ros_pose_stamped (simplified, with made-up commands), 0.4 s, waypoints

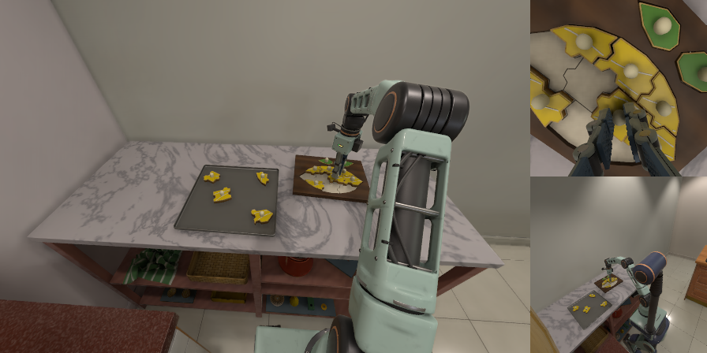R 629 -115 55, 0 -1 -100, 77 -64 1, 16. Base. Camera 3 140 583, 74 5 -67, 6 -100 0
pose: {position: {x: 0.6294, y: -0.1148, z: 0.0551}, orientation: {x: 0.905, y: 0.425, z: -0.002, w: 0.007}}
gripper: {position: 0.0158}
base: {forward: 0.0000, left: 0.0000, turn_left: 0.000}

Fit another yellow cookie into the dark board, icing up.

pose: {position: {x: 0.6294, y: -0.1147, z: 0.0502}, orientation: {x: 0.905, y: 0.424, z: -0.003, w: 0.008}}
gripper: {position: 0.0140}
base: {forward: 0.0000, left: 0.0001, turn_left: 0.000}
